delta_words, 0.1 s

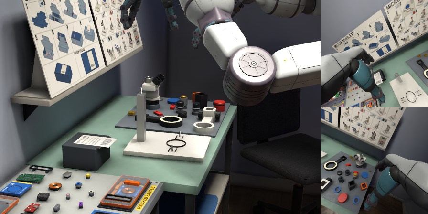R 222 410 2197, -5 98 -21, -97 0 23, 119, tips 21 -14 152, 30 130 154, 6 130 155. L -26 238 1618, 1 100 0, 98 -1 -22, 119, tips 22 14 152, 30 -130 154, 6 -130 154. Base. Camera 662, 0 30 96, 100 -1 0

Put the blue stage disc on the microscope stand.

R left 24 down 18 near 7 tipaway 1 ccw 1t500500500i500500500 L right 0 B500500500
